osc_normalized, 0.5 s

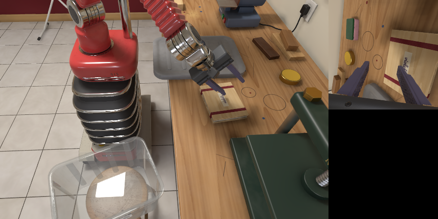R 444 567 946, -10 69 -72, 10 -71 -69, 66. Camera 968 302 1470, -63 3 -78, 5 100 1

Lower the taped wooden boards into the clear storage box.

[0.010, 0.009, -0.009, 0.015, 0.000, 0.002, -0.03]
